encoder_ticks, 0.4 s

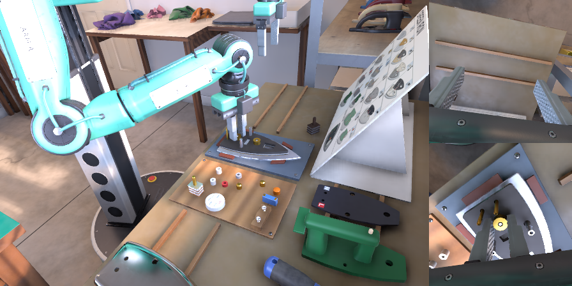R joints 6 21 -28 108 22 -103 76, 441 -194 843, 0 0 -100, 69 72 0, 18. L joints 82 23 -105 102 -101 74 -118, 515 44 987, -1 0 -100, 33 94 0, 91. Torso joints 801. Base. Camera 528 -794 1254, -20 79 -58, 98 17 -11
2116,2285,1734,3280,2296,876,2918,18,2980,2314,853,3210,897,2892,706,91,801,0,0,2048

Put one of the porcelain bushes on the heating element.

2115,2286,1731,3282,2291,876,2919,33,2980,2314,853,3209,897,2892,706,91,801,0,0,2048
